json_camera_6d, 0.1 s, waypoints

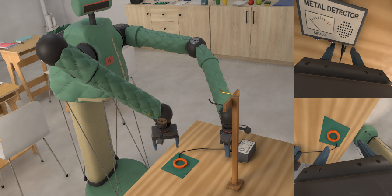R 89 220 1447, 13 74 66, -99 11 7, 88. L 409 260 1550, 15 88 46, -58 45 -68, 50. Camera 1009, -12 -88 -46
{"right": {"position": [0.089, 0.220, 1.447], "rotation": [0.020, 0.665, -0.746, -0.992, 0.109, 0.070], "gripper": 0.088}, "left": {"position": [0.409, 0.260, 1.550], "rotation": [0.801, 0.161, -0.576, -0.579, 0.452, -0.679], "gripper": 0.050}}

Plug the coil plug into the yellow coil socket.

{"right": {"position": [0.090, 0.221, 1.447], "rotation": [0.021, 0.664, -0.747, -0.992, 0.109, 0.070], "gripper": 0.088}, "left": {"position": [0.407, 0.253, 1.546], "rotation": [0.800, 0.165, -0.577, -0.581, 0.451, -0.677], "gripper": 0.050}}
